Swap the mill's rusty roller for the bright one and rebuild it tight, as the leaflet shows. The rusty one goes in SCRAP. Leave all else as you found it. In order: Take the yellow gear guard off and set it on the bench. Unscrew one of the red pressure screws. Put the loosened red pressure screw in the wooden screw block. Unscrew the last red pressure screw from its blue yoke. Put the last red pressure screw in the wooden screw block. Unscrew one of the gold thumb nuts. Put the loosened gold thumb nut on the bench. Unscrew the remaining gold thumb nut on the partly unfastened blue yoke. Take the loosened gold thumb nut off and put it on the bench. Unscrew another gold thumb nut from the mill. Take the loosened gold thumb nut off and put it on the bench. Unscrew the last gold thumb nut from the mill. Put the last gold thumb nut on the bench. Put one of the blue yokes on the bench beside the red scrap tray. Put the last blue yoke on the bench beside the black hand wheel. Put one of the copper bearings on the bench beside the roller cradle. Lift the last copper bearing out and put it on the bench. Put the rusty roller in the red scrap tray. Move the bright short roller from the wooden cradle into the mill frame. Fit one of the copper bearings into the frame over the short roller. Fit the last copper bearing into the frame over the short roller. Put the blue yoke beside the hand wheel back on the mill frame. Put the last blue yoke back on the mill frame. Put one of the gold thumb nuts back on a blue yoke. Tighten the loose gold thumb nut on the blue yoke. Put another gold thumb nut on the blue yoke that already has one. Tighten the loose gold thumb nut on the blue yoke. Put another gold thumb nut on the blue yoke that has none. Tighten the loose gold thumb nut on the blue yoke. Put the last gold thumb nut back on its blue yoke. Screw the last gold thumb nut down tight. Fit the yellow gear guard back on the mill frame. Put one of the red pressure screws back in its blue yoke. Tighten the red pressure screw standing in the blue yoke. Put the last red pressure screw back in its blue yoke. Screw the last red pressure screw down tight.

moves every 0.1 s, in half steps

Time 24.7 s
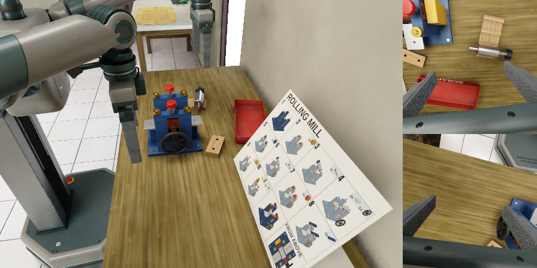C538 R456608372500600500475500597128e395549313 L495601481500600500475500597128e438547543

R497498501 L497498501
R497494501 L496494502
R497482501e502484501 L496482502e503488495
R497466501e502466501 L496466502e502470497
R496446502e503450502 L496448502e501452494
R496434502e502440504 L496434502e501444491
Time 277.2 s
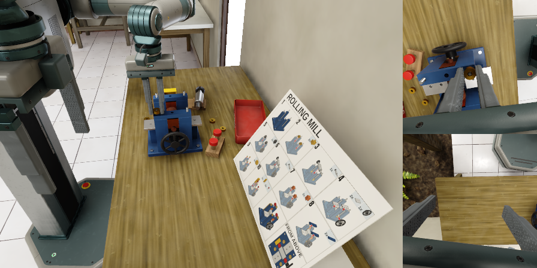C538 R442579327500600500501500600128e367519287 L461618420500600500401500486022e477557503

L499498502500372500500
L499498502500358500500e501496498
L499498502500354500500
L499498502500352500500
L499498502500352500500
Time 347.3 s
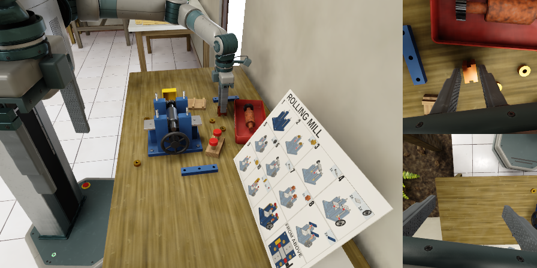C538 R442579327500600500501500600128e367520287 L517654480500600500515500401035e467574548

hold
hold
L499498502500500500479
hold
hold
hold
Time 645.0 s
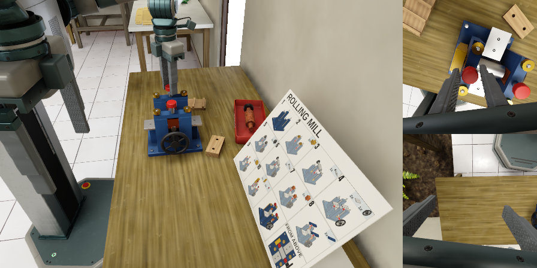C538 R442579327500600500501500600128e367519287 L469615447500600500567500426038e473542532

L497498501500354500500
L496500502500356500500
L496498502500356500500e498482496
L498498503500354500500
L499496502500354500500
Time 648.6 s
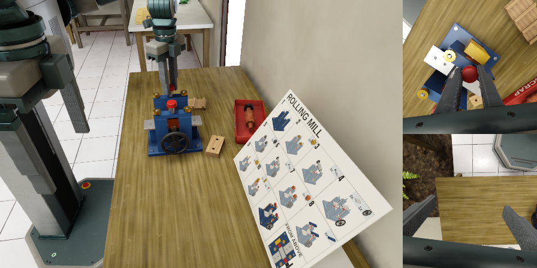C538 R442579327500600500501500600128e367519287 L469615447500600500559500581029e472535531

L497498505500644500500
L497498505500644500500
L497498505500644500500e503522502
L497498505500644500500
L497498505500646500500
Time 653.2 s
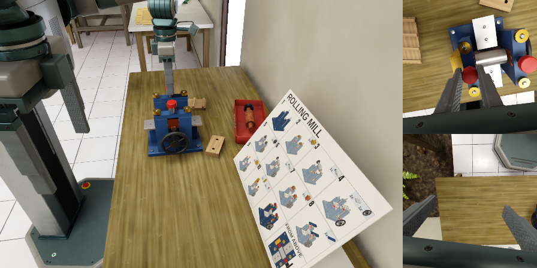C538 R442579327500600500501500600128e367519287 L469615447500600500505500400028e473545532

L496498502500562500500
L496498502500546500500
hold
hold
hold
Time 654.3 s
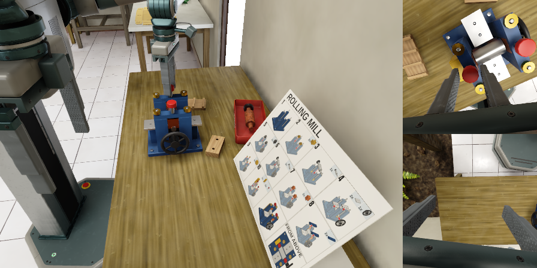C538 R442579327500600500501500600128e367519287 L469615448500600500481500402040e473545532

L499476502
L498452503
L505420512
L511402525
L528404551
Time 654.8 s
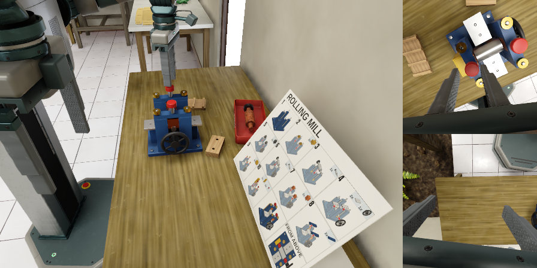C538 R442579327500600500501500600128e367519287 L470605449500600500481500402040e472539534

L541422574500500500540e473464563
L543448578500500500540e474478566
L536470569500500500540
L521486544500500500526
L510494522
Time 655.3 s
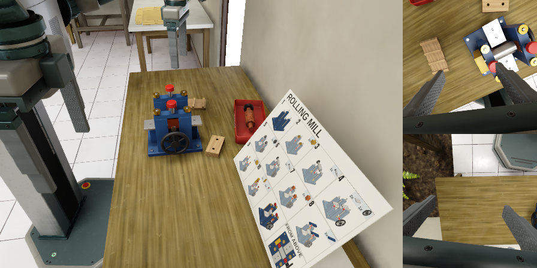C538 R442579327500600500501500600128e367519287 L478594462500600500481500402100e467534546

hold
hold
hold
hold
hold
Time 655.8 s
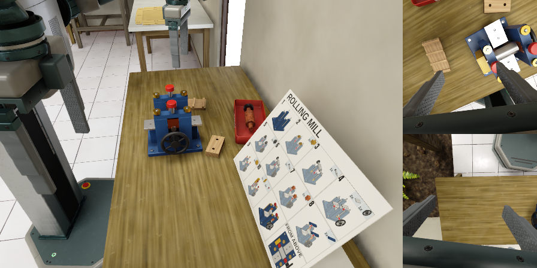C538 R442579327500600500501500600128e367519287 L478594462500600500481500402100e467534546

hold
hold
hold
hold
hold
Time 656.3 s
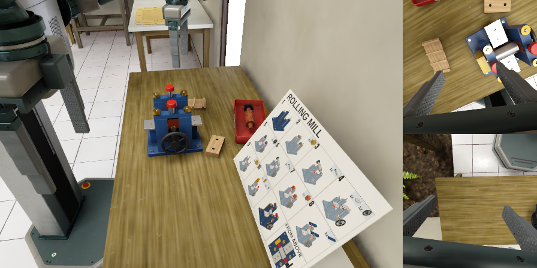C538 R442579327500600500501500600128e367519287 L478594462500600500481500402100e467534546

hold
hold
hold
hold
hold
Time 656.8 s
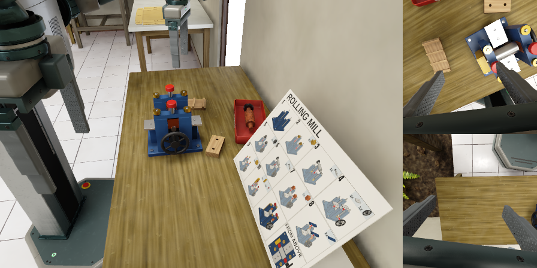C538 R442579327500600500501500600128e367519287 L478594462500600500481500402100e467534546

done
